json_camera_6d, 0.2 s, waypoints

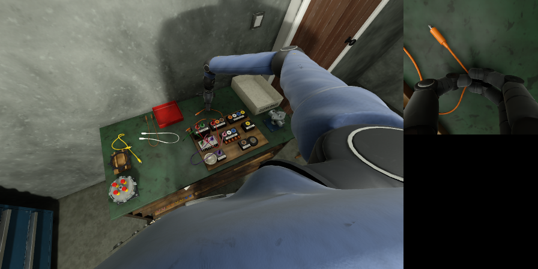R 46 -207 1202, 0 52 85, 4 -85 52, 0, tips 0 -9 158, 15 5 159, -15 5 159. Base. Head -24 58. Camera 1742, 0 -52 -85
{"arm": {"position": [0.046, -0.207, 1.202], "rotation": [-0.999, -0.034, 0.020, 0.040, -0.853, 0.520], "gripper": 0.000, "thumb": [0.000, -0.009, 0.158], "index": [0.015, 0.005, 0.159], "middle": [-0.015, 0.005, 0.159]}, "base": [0.000, 0.000, 0.000], "head": [-0.411, 1.012]}

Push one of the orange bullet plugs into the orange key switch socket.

{"arm": {"position": [0.046, -0.207, 1.202], "rotation": [-0.999, -0.034, 0.020, 0.040, -0.853, 0.520], "gripper": 0.014, "thumb": [0.000, -0.020, 0.158], "index": [0.015, 0.019, 0.160], "middle": [-0.015, 0.019, 0.160]}, "base": [0.000, 0.000, 0.000], "head": [-0.412, 1.012]}
